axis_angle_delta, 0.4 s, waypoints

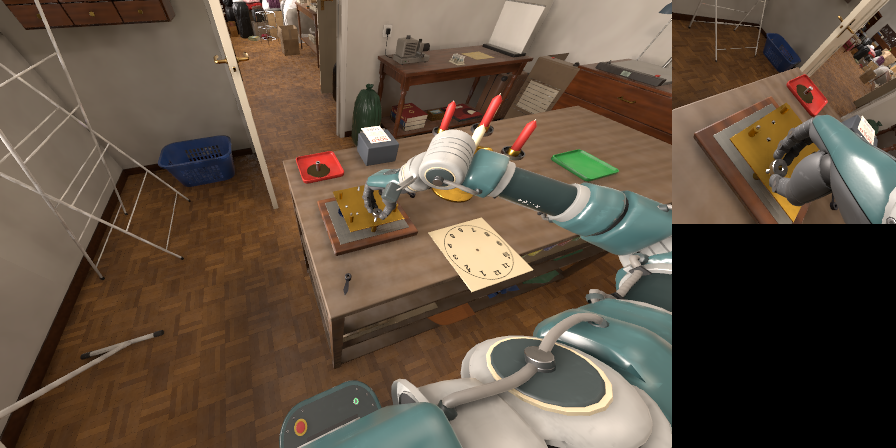R 450 -257 949, 0 0 -100, 95 31 0, 18, tips 15 28 124, 23 61 125, 6 61 125, -10 43 56, -22 42 51. Base. Head -20 50. Camera 124 -31 1356, 60 -22 -77, -34 -94 0

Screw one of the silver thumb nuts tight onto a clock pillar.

position: 0.1 0.2 -0.7; rotation: 0.04 0.27 -0.96 0.2; gripper: 0.3; thumb: 0.0 1.2 -0.3; index: -0.1 -0.5 -0.2; middle: 0.0 -0.5 -0.2; ring: 0.0 -0.1 0.1; little: 0.1 0.0 0.0
base: 0.0 0.0 0.0
